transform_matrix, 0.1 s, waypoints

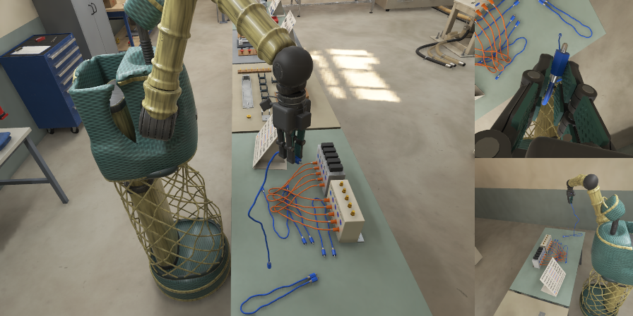R 483 -600 637, 3 -6 -100, -84 -54 0, 15. Base. Camera 307 -1196 1141, 4 76 -65, 99 -10 -5
matrix: 0.535 -0.844 0.034 0.483 -0.842 -0.536 -0.062 -0.600 0.070 0.004 -0.998 0.637; gripper: 0.015
base: 0.000 0.000 0.000

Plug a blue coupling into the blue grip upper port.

matrix: 0.564 -0.825 0.036 0.481 -0.823 -0.565 -0.060 -0.602 0.070 0.004 -0.998 0.663; gripper: 0.000
